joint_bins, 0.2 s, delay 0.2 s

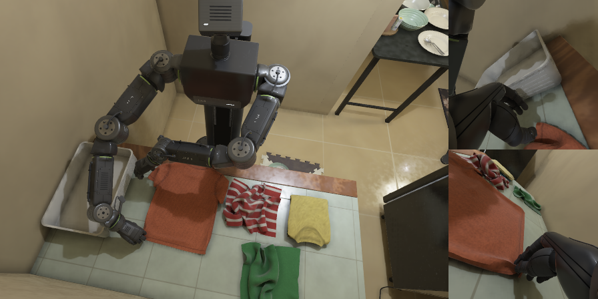R joints 73 33 -91 43 135 -56 -81, 642 -218 882, 4 13 -99, 35 93 14, 0, tips 14 39 105, 19 44 106, 4 44 107, -11 38 102, -23 39 92. L joints 80 -11 -101 83 58 -47 38, 392 -263 929, 1 -2 -100, -38 93 -3, 30, tips 13 -18 104, 18 -60 105, 3 -61 105, -11 -61 102, -23 -63 92. Torso joints 757. Base. Camera 750 102 1909, -46 -5 -89, -15 99 2

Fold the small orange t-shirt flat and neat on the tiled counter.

128 128 128 128 128 128 128 1 128 128 128 128 128 128 128 128 128 128 128 128 128 128 128 123 128 131 127 124 126 125 97 128 128 128 128 128 128 128 128 128 128 128 128 128 128 128 128 128 128 128
